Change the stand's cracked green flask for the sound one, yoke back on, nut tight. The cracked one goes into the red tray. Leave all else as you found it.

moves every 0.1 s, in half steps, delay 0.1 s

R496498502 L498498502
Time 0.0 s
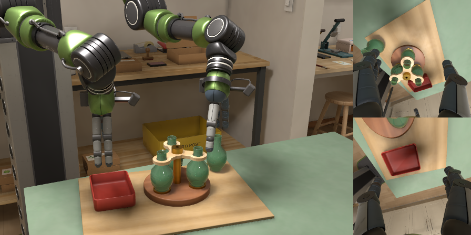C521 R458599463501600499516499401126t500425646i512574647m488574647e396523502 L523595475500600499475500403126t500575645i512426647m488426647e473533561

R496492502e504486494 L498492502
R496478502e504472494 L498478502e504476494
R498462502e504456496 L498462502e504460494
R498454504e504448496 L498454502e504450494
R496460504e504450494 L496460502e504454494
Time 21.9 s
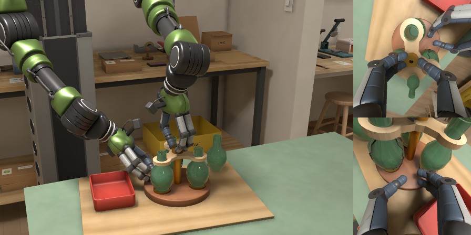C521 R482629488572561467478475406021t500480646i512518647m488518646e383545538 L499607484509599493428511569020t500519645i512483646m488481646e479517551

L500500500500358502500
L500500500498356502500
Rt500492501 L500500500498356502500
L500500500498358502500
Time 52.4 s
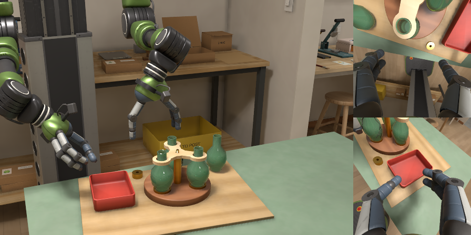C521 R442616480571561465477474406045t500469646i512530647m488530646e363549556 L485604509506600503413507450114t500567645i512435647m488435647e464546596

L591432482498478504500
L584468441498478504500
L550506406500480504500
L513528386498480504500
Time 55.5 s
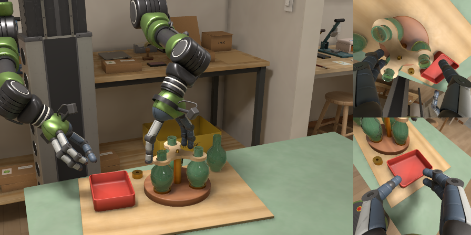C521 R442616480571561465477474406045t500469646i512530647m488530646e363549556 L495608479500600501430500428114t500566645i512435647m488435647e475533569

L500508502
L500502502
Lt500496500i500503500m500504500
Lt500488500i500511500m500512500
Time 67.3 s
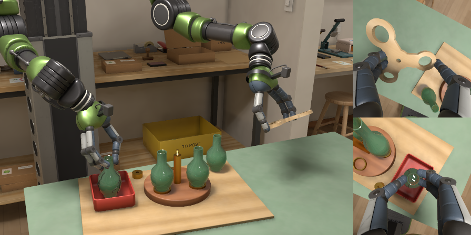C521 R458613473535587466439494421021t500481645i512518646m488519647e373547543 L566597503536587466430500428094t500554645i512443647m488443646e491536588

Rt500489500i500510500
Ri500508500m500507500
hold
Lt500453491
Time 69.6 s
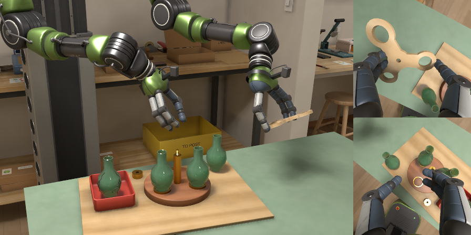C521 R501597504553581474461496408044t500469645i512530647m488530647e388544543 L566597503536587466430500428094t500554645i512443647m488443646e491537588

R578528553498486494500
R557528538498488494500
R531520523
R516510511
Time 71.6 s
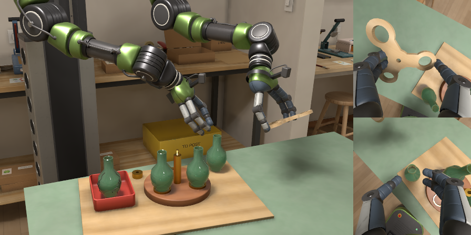C521 R520606514559578478470496405044t500469645i512530647m488530647e404537540 L566597503536587465430500428094t500554645i512443647m488443646e491537588

R524538491
R520532493498498500500
R512520496
hold
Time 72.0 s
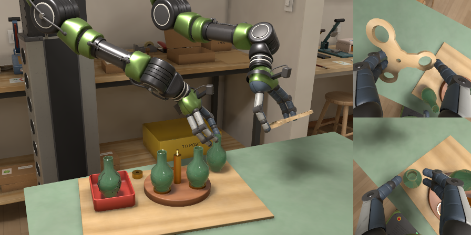C521 R525613512559578479471496405044t500469645i512530647m488530647e413531536 L566597503536587466430500428094t500554645i512443647m488443646e491537588

hold
Rt500504500i500496500m500495500
Rt500512500i500488500m500488500
Rt500512500i500488500m500488500
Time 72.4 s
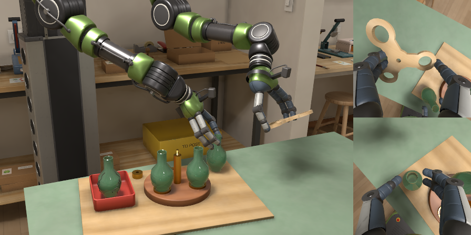C521 R526614512559578478471495404042t500470645i512529647m488529647e416529535 L566597503536587465430500428094t500554645i512443647m488443646e491537588

Rt500512500i500488500m500487500
Rt500502499i500498499m500498499
Rt500505498i500496498m500496498
Rt500508497i500494498m500495498
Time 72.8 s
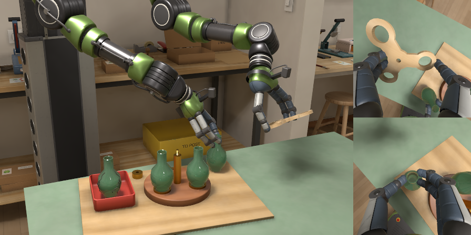C521 R526614512559578478471495404019t500482646i512518647m488516647e416529535 L566597503536587466430500428094t500554645i512443647m488443646e491537588

Rm500494498
hold
R496496500i500494498m500494498
R496492500
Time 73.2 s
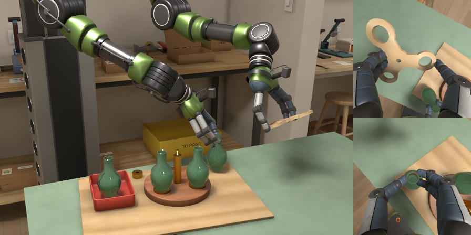C521 R526614512559578478471495404016t500483645i512517646m488516646e416529535 L566597503536587465430500428094t500554645i512443647m488443646e491537588

R496486500
R496480500
R496470502
R498460502
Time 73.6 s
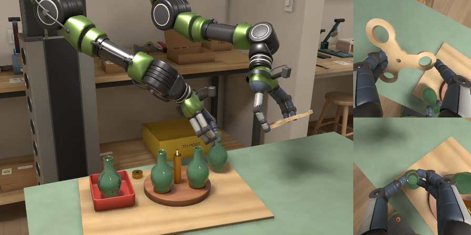C521 R526613512559578478471495404016t500483645i512517646m488516646e415530536 L566597503536587466430500428094t500554645i512443647m488443646e491537588

R496452502
R496450502
R496460500
hold
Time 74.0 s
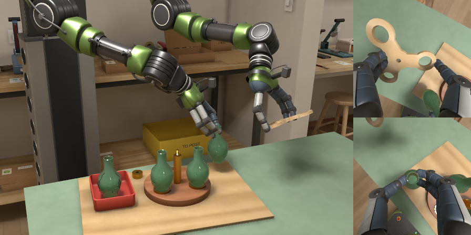C521 R526606512559578478471495404016t500483645i512517646m488516646e411533537 L566597503536587465430500428094t500554645i512443647m488443646e491537588

hold
hold
hold
R472496491502502502500
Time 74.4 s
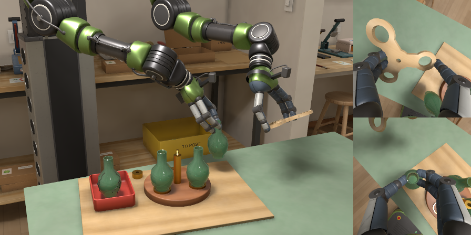C521 R526604512559578478471495404016t500483645i512517646m488516646e410533537 L566597503536587466430500428094t500554645i512443647m488443646e491537588

R445492478502504504500
R415490463504506506500
R398486454504506508500
R388486450504508508500
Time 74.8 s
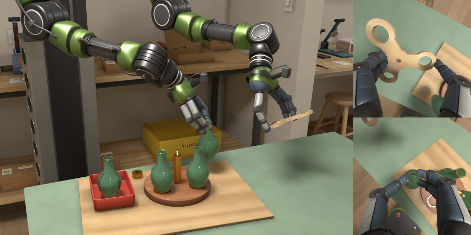C521 R517603508556580478469496405016t500483645i512517646m488516646e404537538 L566597503536587465430500428094t500554645i512443647m488443646e491537588

R388488451502508508500
R402496458502506508500
R423504467502504506500
R451518480502504504500
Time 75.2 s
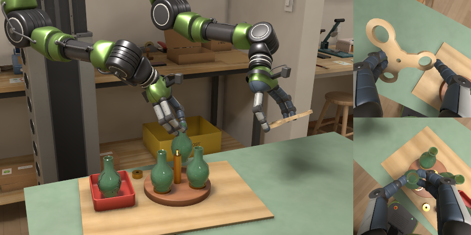C521 R500601500552582478466496406016t500483645i512517646m488516646e392542540 L566597503536587465430500428094t500554645i512443647m488443646e491537588

R472530489
R488528498
hold
hold
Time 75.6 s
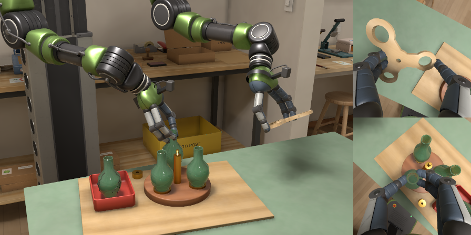C521 R495606498551583477465496407016t500483645i512517646m488516646e389543540 L566597503536587466430500428094t500554645i512443647m488443646e491537588

R498500500
hold
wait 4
R498502500
R498508500
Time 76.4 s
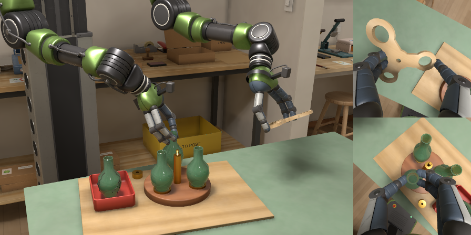C521 R495606498551583477464496407016t500483645i512517646m488516646e389543540 L566597503536587466430500428094t500554645i512443647m488443646e491537588

R498512500
R496512500
R496514500
R496512500
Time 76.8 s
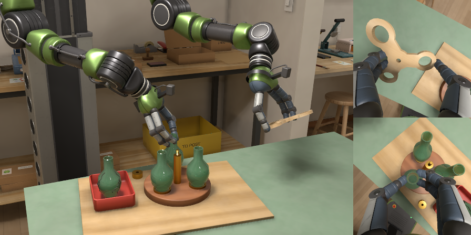C521 R496608498551583477464496407016t500483645i512517646m488516646e389543539 L566597503536587466430500428094t500554645i512443647m488443646e491537588

R498508502
hold
hold
hold
hold
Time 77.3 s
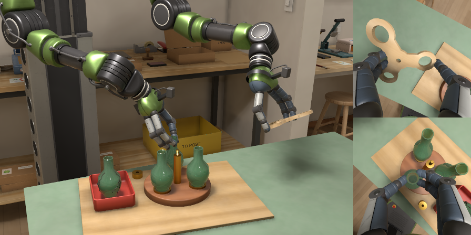C521 R496610498551583477464496407016t500483645i512517646m488516646e390543539 L566597503536587466430500428094t500554645i512443647m488443646e491537588

hold
R496500500t500503499i500497499m500496499
Rt500501500i500500501m500500501
Rt500498500i500502500m500502500
Rt500497500i500503500m500503500
Rt500496500i500504500m500504500
Rt500492500i500508500m500508500 Li500539497m500539496
Rt500490500i500510500m500511500
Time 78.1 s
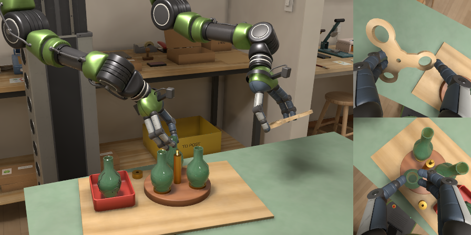C521 R495610498550583477464496407024t500479645i512520646m488520646e390543539 L566597503536587466430500428094t500554645i512443647m488443646e491537588

Rt500491500
hold
hold
R492490504
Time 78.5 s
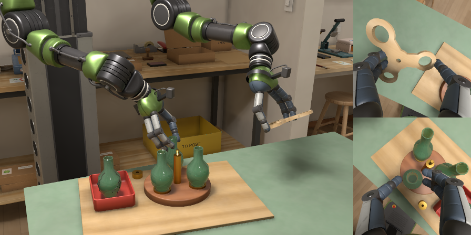C521 R495610497551583477464496407043t500470645i512529646m488529646e390543539 L566597503536587466430500428094t500554645i512443647m488443646e491537588

R484474507
R474460511
R467450515
R467450515
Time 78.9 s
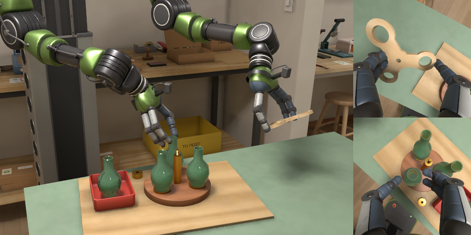C521 R492605499551583477464496407044t500469645i512530646m488530646e386544542 L566597503536587466430500428094t500554645i512443647m488443646e491537588

R471454513
R478466509
R486480505
R492490504
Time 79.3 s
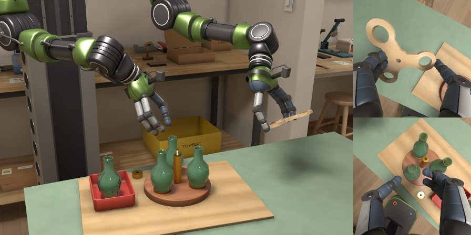C521 R489599501551583477464496407044t500469645i512530646m488530646e382546544 L566597503536587465430500428094t500554645i512443647m488443646e491536588

hold
hold
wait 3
R474508491494498498500t500508500i500492500m500492500 L472498493504500502500
R449518480490494494500t500511500i500489500m500488500 L445500482508500506500
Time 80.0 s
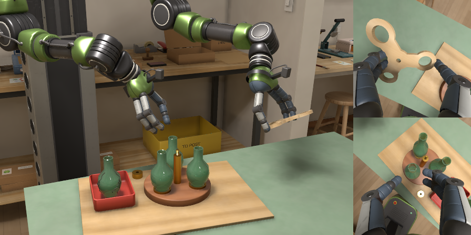C521 R488599501551583477464496407044t500469645i512530646m488530646e381546544 L566597503536587466430500428094t500554645i512443647m488443646e491537588

R417528467486492489500t500505500i500496500m500496500 L411500470514500513500
R398536458482490487500t500503499i500497499m500497499 L391500464515500515500
R386540453481490485500t500502500i500497500m500497500 L379500461517502517500
R384542451479490485500t500501500i500498500m500498500 L376502459519502519500
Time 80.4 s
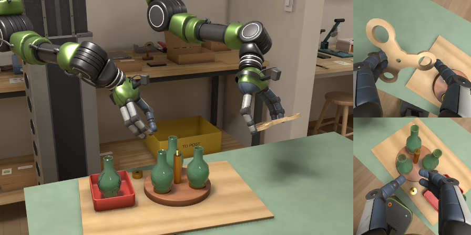C521 R478602496555579474468491406028t500477645i512522646m488522646e374547547 L554597499531591471430501428094t500554645i512443647m488443646e487538587

R384544451479488485500t500504499i500497499m500497499 L376504459519502519500
R386542451478488487500t500502500i500498500m500498500 L376502459519502519500
R390542454480490487500t500501500i500499500m500499500 L376502459519500519500
R396538456480490487500t500503500i500497500m500497500 L376502459519502521500
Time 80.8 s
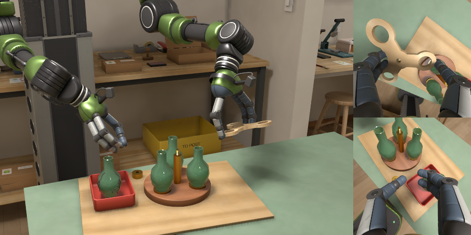C521 R460609487564571469473483405022t500480644i512519646m488519646e365548553 L534598492521596481429501429094t500554645i512443647m488443646e481538583

R411532464484492489500t500499500i500501500m500501500 L376504459519502521500
R431524473486494491500t500502500i500498500m500498500 L378504459519502519500
R457516484t500499500i500501500m500501500 L381504461517500519500
R476508493t500503500i500497500m500498500 L391502464515500517500
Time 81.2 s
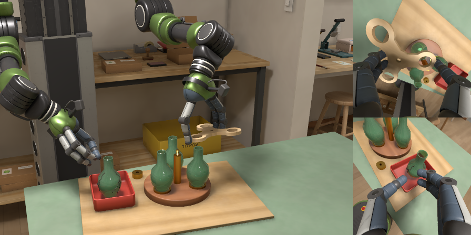C521 R445615481570563466477476406020t500481645i512518646m488518646e363549556 L514599485510599492429501430094t500554645i512443647m488443646e477537577

Rt500506498i500495499m500495499 L411504472513500515500
Rt500507498 L433506479510502510500
Rt500497501i500502501m500502501 L458514488
Rt500495502 L478518495502500504500
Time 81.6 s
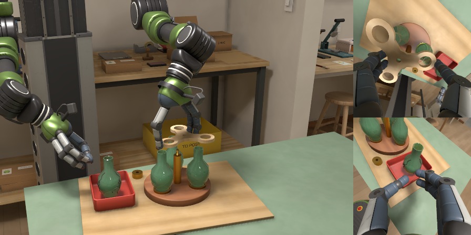C521 R442616479571562466477474406011t500486643i512514645m488514645e363549556 L498600480502600500429501430094t500554645i512443647m488443646e475534571

L490516500
Rt500498501 L496510502500500502500
hold
hold
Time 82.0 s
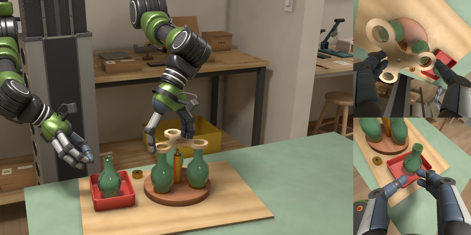C521 R442616479570562466477474406019t500481645i512518647m488518647e363549556 L495603479500600501428501430094t500554645i512443647m488443646e474533570

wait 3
R502500502
L502498504
hold
hold
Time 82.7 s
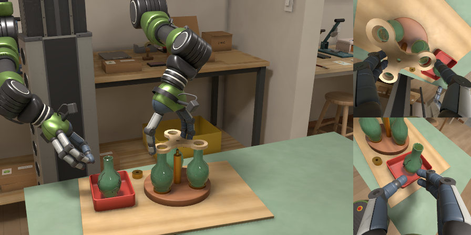C521 R442616479570562466477474406020t500481645i512518647m488518647e363549556 L495603479500600501428501430094t500554645i512443647m488443646e474533570

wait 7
L498500502
L496502504
L496504504
L498504504
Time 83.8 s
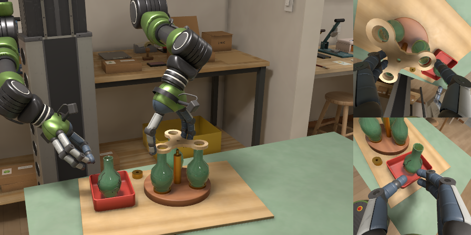C521 R442616479570562466477474406020t500481645i512518647m488518647e363549556 L495603479500600501428501430094t500554645i512443647m488443646e474533570

L498504502
L500504502
L500504502
L500506502
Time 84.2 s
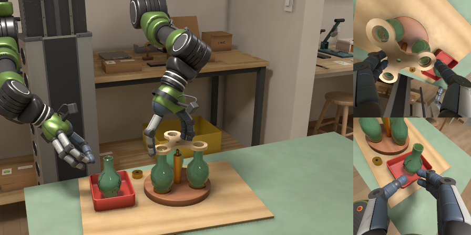C521 R442616479570562466477474406020t500481645i512518647m488518647e363549556 L495604479500600501428501430094t500554645i512443647m488443646e474533570

L500506502
L498506502
L498504502
hold
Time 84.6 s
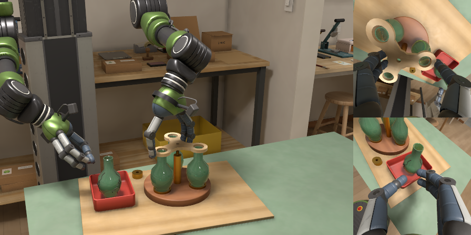C521 R442616479570562466477474406020t500481645i512518647m488518647e363549556 L495606479500600501428501430094t500554645i512443647m488443646e475533570

hold
hold
L500502504
L500508504
L500512504
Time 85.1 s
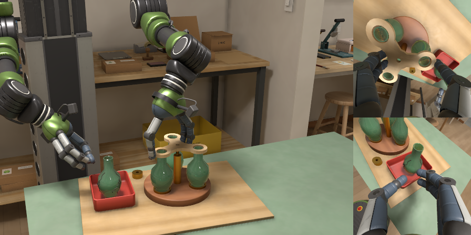C521 R442616479570562466477474406020t500481645i512518647m488518647e363549556 L495606479500600501428501430094t500554645i512443647m488443646e474533570

L500512502
L500514502
L500514502
L498516502
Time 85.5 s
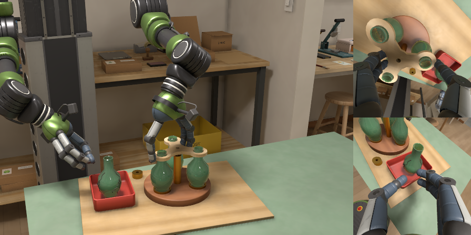C521 R442616479570562466477474406020t500481645i512518647m488518647e363549556 L495609479500600501428501430094t500554645i512443647m488443646e475533569

L498516502
L498512502
hold
hold
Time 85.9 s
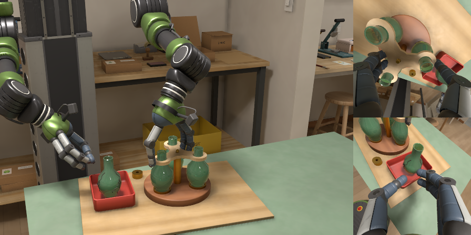C521 R442616479570562466477474406020t500481645i512518647m488518647e363549556 L494611479500600501428501430094t500554645i512443647m488443646e475532568

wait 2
Lt500475499i500520500m500520500
Lt500501500i500500501m500500501
L500502502500502500500t500502500i500499500m500499500
Lt500503500i500498500m500498500
Lt500503500i500498500m500497500
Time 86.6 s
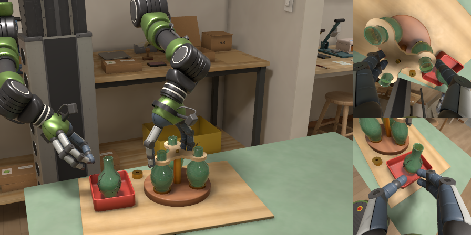C521 R442616479570562466477474406020t500481645i512518647m488518647e363549556 L495612479500600501428501431100t500557645i512440647m488441646e475532568

L500498504500500500500t500510500i500493500m500493500
Li500492500
Lt500506500i500497500m500498500
Lt500501500i500502500
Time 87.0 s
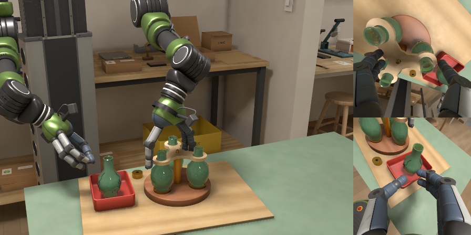C521 R442616479570562466477474406020t500481645i512518647m488518647e363549556 L495612479500600501428501431115t500566645i512433647m488435646e475532568

hold
L500486502
L500466502
L496446504t500490500i500508500m500509500
L492432508500502498500t500486500i500512500m500513500
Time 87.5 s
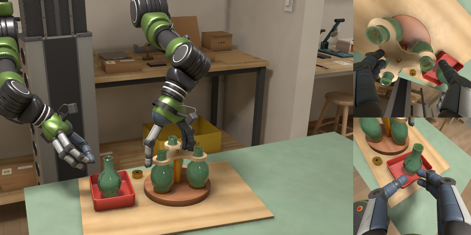C521 R442616479570562466477474406020t500481645i512518647m488518647e363549556 L495610479500600501428501431113t500566645i512436647m488436646e475533569

L473432521502508498500t500487500i500512500m500513500
L448442542502516496500t500487500i500512500m500513500
L423460563504520496500t500487500i500512500m500513500
L407486578504524494500t500487500i500512500m500513500
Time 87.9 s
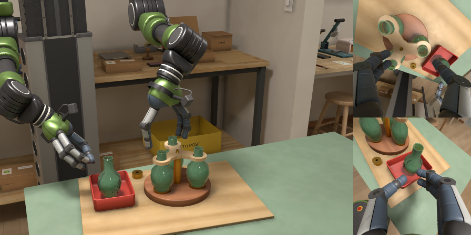C521 R442616479570562466477474406020t500481645i512518647m488518647e363549556 L491599482501600501425502433084t500551645i512449647m488450646e472536573

L407520578504526494500t500487500i500512500m500512500
L419560569504528494500t500488500i500512500m500512500
L442592552504528494500t500495500i500512500m500510500
L463612533504526494500t500495500i500505500m500505500
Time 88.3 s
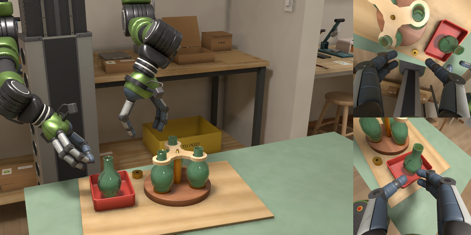C521 R442616480570562466477474406020t500481645i512518647m488518647e363549556 L477601494505600503417506445054t500535645i512463647m488465646e464542585

L477610521504522496500i500505500m500504500
L485594513502518496500t500497500i500502500m500502500
L492566510500512498500i500503500
R500498504 L494536506500508498500t500497500i500503500m500502500
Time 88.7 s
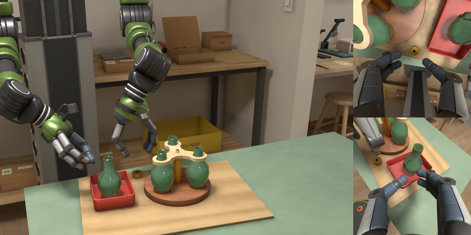C521 R442616479570562466477474406020t500481645i512518647m488518647e363549556 L472618498509600505410510457043t500530645i512470647m488471646e462543585

L498514504t500500501i500501500m500500501
Lm500501500
Lt500501500
hold
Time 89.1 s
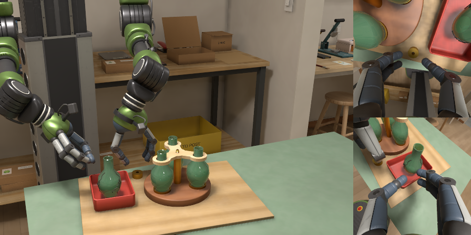C521 R442616480570562466477474406020t500481645i512518647m488518647e363549556 L471623499510599504409511460040t500529646i512472647m488472647e462542584

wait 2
L500520502
L500538502m500499500
L500548502
L500542500
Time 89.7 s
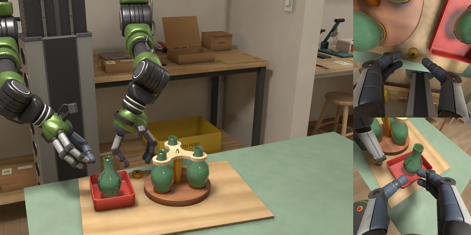C521 R442616480570562466477474406020t500481645i512518647m488518647e363549556 L471626498510599505409511460040t500530645i512472647m488472647e463542583

L500536502
L500528502498500500500
L500518502
hold
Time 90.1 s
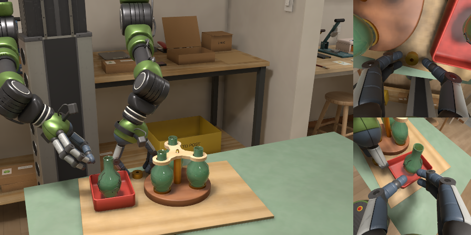C521 R442616479570562466477474406020t500481645i512518647m488518647e363549556 L471632498510599505409511460041t500530645i512472647m488472647e463541580

hold
Lt500496500i500505500m500504500
Lt500489500i500512500m500512500
Lt500489500i500512500m500512500
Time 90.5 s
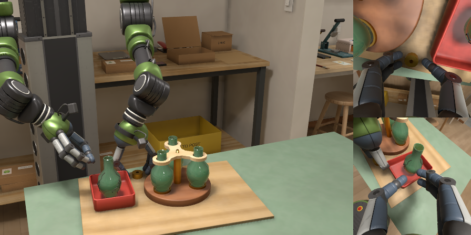C521 R442616480570562466477474406020t500481645i512518647m488518647e363549556 L471633498510599504409510460039t500529645i512473647m488472647e464540580

Lt500499500i500502500m500501500
Lt500498499i500502499m500502499
Lt500494498i500504498m500505498
Lt500492497i500507497m500507497
